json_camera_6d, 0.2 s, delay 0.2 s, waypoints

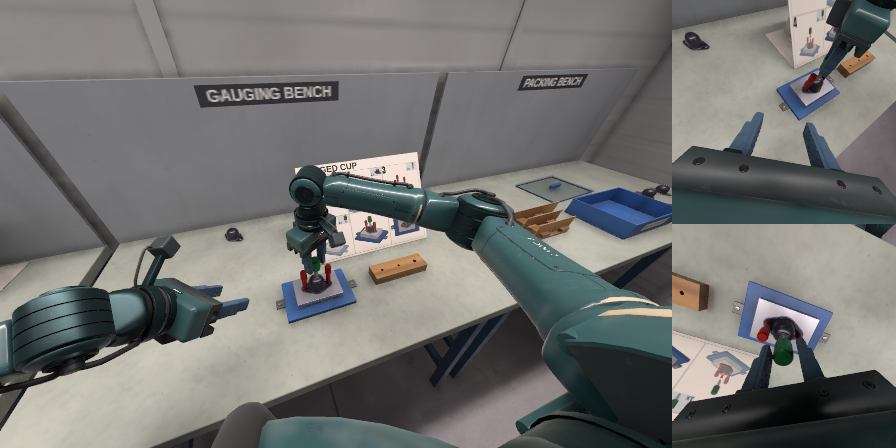R -51 95 542, 0 80 60, -62 47 -63, 34. L -200 137 415, 30 17 94, 90 26 -34, 56. Base. Camera 1373, 0 -80 -60
{"right": {"position": [-0.051, 0.095, 0.542], "rotation": [0.787, 0.375, -0.490, -0.617, 0.473, -0.629], "gripper": 0.034}, "left": {"position": [-0.200, 0.137, 0.415], "rotation": [0.303, -0.950, 0.077, 0.903, 0.261, -0.340], "gripper": 0.056}, "base": [0.000, 0.000, 0.000]}

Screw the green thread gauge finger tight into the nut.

{"right": {"position": [-0.050, 0.095, 0.541], "rotation": [0.970, -0.142, 0.197, 0.243, 0.585, -0.773], "gripper": 0.034}, "left": {"position": [-0.200, 0.136, 0.415], "rotation": [0.309, -0.948, 0.079, 0.899, 0.263, -0.349], "gripper": 0.056}, "base": [0.001, 0.000, 0.000]}
